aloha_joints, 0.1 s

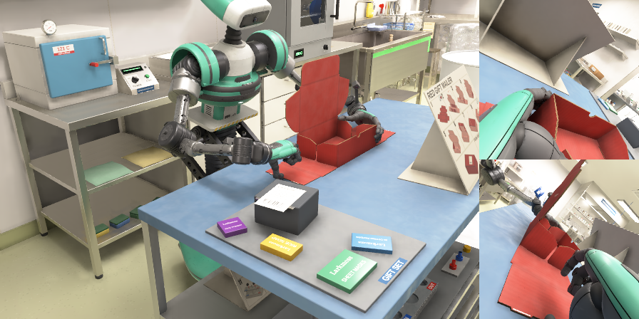R joints 43 43 -11 74 111 -90 -76, 541 -264 878, 8 52 -85, 13 84 53, 40, tips 15 9 116, 15 84 116, 7 43 74, -10 40 66, -22 39 60. L joints 29 45 -28 104 95 -24 37, 571 89 905, 8 -98 -19, -100 -9 1, 96, tips 43 22 114, 22 -117 118, 3 -113 122, -12 -114 117, -28 -107 101. Torso joints 191. Base. Camera 1266 -1239 1424, -64 66 -39, 73 68 -3
[0.508, 0.789, -0.490, 1.821, 1.663, -0.417, 0.642, 1.00, 0.043, 0.022, 0.114, 0.022, -0.117, 0.118, 0.003, -0.113, 0.122, -0.012, -0.114, 0.117, -0.028, -0.107, 0.101, 0.754, 0.747, -0.186, 1.287, 1.940, -1.569, -1.319, 0.41, 0.015, 0.009, 0.116, 0.015, 0.084, 0.116, 0.007, 0.043, 0.074, -0.010, 0.040, 0.066, -0.022, 0.039, 0.060, 0.191, 0.000, 0.000, 0.000]

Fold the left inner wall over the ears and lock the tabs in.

[0.471, 0.742, -0.467, 1.799, 1.722, -0.419, 0.501, 1.00, 0.016, 0.022, 0.117, 0.021, -0.114, 0.119, 0.004, -0.112, 0.122, -0.013, -0.114, 0.117, -0.028, -0.107, 0.101, 0.760, 0.739, -0.193, 1.282, 1.935, -1.565, -1.319, 0.41, 0.015, 0.009, 0.116, 0.015, 0.084, 0.117, 0.007, 0.043, 0.074, -0.010, 0.040, 0.065, -0.021, 0.038, 0.059, 0.190, 0.000, 0.000, 0.000]
